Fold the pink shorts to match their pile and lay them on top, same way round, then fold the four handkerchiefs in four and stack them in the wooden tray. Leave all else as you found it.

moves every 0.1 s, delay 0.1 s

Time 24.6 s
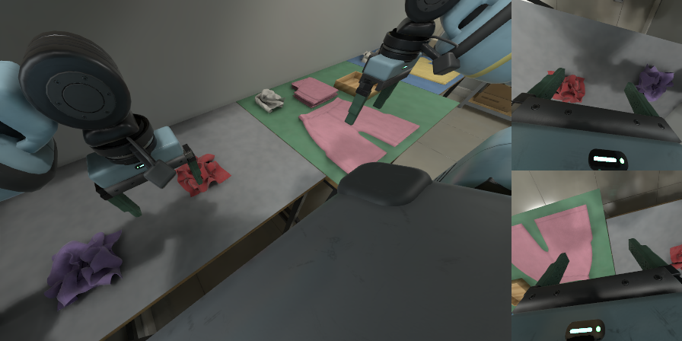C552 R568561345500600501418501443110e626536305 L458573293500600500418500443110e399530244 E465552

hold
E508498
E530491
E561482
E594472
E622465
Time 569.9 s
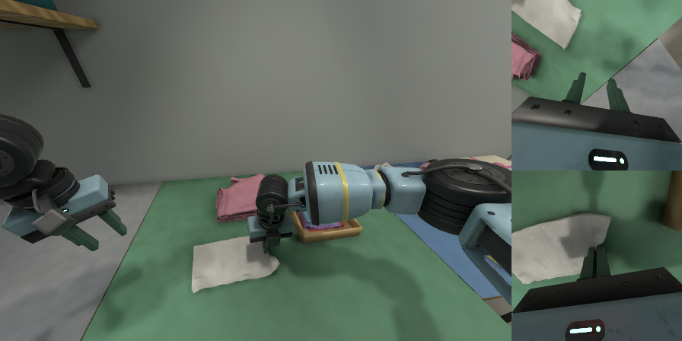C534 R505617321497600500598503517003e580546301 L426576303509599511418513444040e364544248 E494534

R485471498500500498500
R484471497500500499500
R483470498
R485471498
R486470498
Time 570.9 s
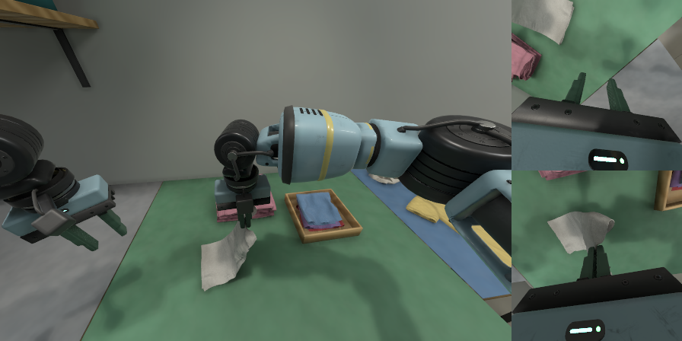C534 R490584318500600500598500518003e566529301 L426576303509599511418513444040e364544248 E494534

R494468499
R496467500
R496466501
R497467502
R499468502
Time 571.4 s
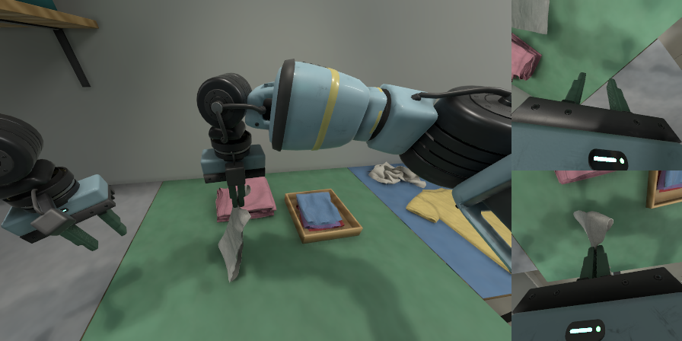C534 R487566318500600500598500518003e562520299 L425576303509599511418513444040e364544248 E494534

R503470503
R507471504
R513472506500501500500
R518474507
R521477508
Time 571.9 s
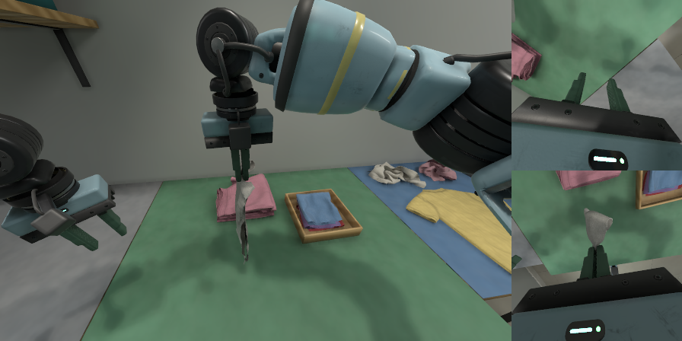C534 R491550320500600500599500517003e562513296 L426576303509599511418514444040e364544248 E494534

R521480507
R519485506
R515489505
R508494503
R502498501
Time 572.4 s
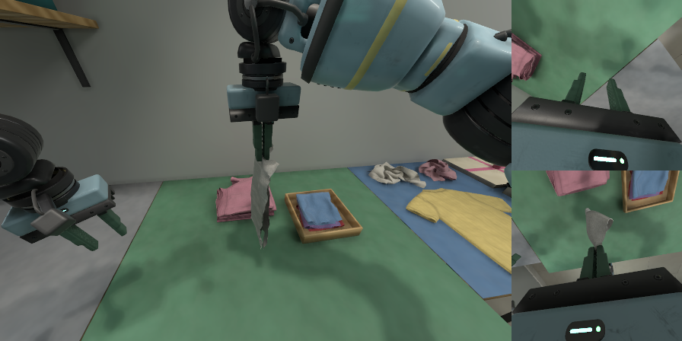C534 R501541324500600500599500517003e569509294 L425576303509599511418514444040e364544248 E494534

hold
hold
hold
hold
R500500500
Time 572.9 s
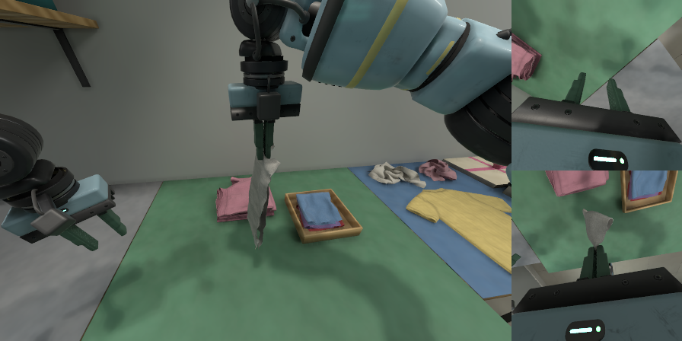C534 R501541324500600500599500517003e569509294 L425576303509599511418514444040e364544248 E494534

hold
hold
hold
hold
hold
